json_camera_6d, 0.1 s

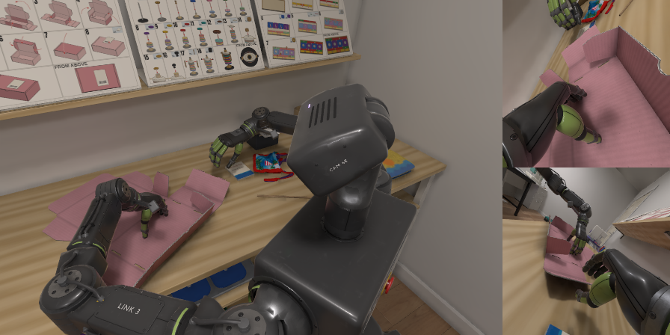R -99 -12 1115, -40 88 25, -68 -10 -73, 40, tips 15 20 124, 21 74 125, 4 74 125, -12 75 122, -28 77 109. L -297 172 969, -3 82 57, -35 53 -77, 84, tips 15 1 125, 21 -99 126, 5 -97 125, -12 -100 122, -28 -100 105. Base. Camera 1466, 2 -82 -57
{"right": {"position": [-0.099, -0.012, 1.115], "rotation": [0.621, 0.460, -0.635, -0.675, -0.098, -0.731], "gripper": 0.040, "thumb": [0.015, 0.020, 0.124], "index": [0.021, 0.074, 0.125], "middle": [0.004, 0.074, 0.125], "ring": [-0.012, 0.075, 0.122], "little": [-0.028, 0.077, 0.109]}, "left": {"position": [-0.297, 0.172, 0.969], "rotation": [0.935, 0.226, -0.272, -0.353, 0.528, -0.773], "gripper": 0.084, "thumb": [0.015, 0.001, 0.125], "index": [0.021, -0.099, 0.126], "middle": [0.005, -0.097, 0.125], "ring": [-0.012, -0.100, 0.122], "little": [-0.028, -0.100, 0.105]}, "base": [0.000, 0.000, 0.000]}

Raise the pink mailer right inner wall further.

{"right": {"position": [-0.099, -0.012, 1.115], "rotation": [0.619, 0.460, -0.637, -0.678, -0.096, -0.729], "gripper": 0.040, "thumb": [0.015, 0.019, 0.124], "index": [0.021, 0.075, 0.125], "middle": [0.004, 0.074, 0.125], "ring": [-0.012, 0.075, 0.122], "little": [-0.028, 0.077, 0.109]}, "left": {"position": [-0.299, 0.185, 0.974], "rotation": [0.935, 0.221, -0.276, -0.353, 0.531, -0.770], "gripper": 0.089, "thumb": [0.015, 0.004, 0.125], "index": [0.021, -0.099, 0.126], "middle": [0.004, -0.099, 0.125], "ring": [-0.012, -0.099, 0.122], "little": [-0.028, -0.100, 0.105]}, "base": [0.000, 0.000, 0.000]}
